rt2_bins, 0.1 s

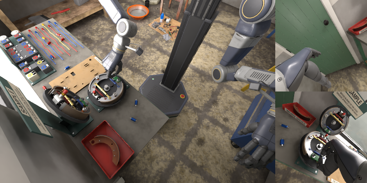R 441 -182 86, 0 0 -100, 99 -16 0, 2, tips 18 34 106, 18 58 108, 7 44 63, -10 42 56, -22 42 51. L 443 404 163, 29 0 -96, -96 0 -29, 96, tips 15 12 123, 21 -106 124, 4 -106 125, -13 -107 122, -28 -104 102. Base. Camera 700 138 640, -40 -27 -88, -59 81 2

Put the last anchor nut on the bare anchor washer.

0 129 132 125 128 128 128 255 128 128 128 128 128 128 128 128 128 128 128 128 128 128 128 128 128 128 128 128 128 0 128 128 128 128 128 128 128 128 128 128 128 128 128 128 128 128 128 128
